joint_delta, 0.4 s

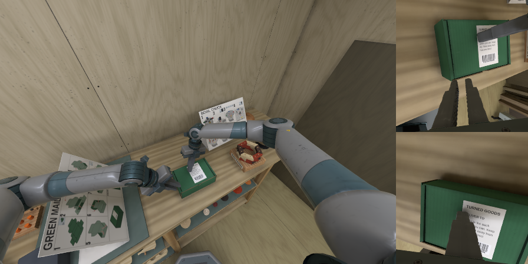R joints 74 18 -99 84 92 -69 41, 570 -1 91, -20 20 -96, 35 -90 -26, 0. L joints 57 45 -85 133 49 -64 113, 446 69 149, 20 -46 -87, 34 -80 50, 14. Torso joints 902. Base. Camera 140 -5 773, 74 -8 -67, -10 -99 0

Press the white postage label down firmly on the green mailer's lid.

R507503496522484498525501 L500501500500501501499500 B500500500
